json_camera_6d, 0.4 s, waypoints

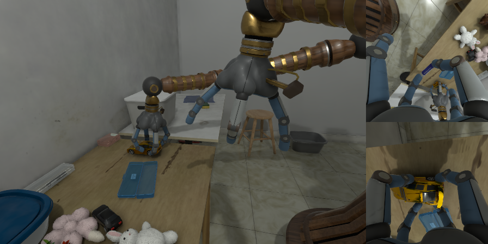R -151 115 851, -9 92 38, 45 38 -81, 83, tips 0 -57 176, 51 -10 177, -8 45 176, -43 10 174. L 126 23 451, -10 88 46, -38 40 -83, 44, tips 0 31 178, 115 0 177, 0 -33 178, -116 0 177. Camera 433, -4 -94 -35
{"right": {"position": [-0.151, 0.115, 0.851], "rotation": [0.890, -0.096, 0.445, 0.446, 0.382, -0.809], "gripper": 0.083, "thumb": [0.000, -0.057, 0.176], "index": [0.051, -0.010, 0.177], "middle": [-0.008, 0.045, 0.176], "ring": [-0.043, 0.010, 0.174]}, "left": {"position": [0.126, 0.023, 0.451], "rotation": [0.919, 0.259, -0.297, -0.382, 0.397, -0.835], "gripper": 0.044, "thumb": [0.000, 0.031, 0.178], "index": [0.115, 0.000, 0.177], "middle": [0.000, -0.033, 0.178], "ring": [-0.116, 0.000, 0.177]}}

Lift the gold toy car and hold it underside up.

{"right": {"position": [-0.150, 0.096, 0.842], "rotation": [0.890, -0.099, 0.446, 0.448, 0.373, -0.812], "gripper": 0.061, "thumb": [0.000, -0.025, 0.165], "index": [0.003, 0.015, 0.150], "middle": [0.010, 0.001, 0.151], "ring": [-0.005, -0.018, 0.154]}, "left": {"position": [0.126, 0.023, 0.451], "rotation": [0.919, 0.259, -0.297, -0.382, 0.397, -0.835], "gripper": 0.029, "thumb": [0.000, 0.020, 0.173], "index": [0.115, 0.000, 0.177], "middle": [0.000, -0.017, 0.172], "ring": [-0.116, 0.000, 0.177]}}
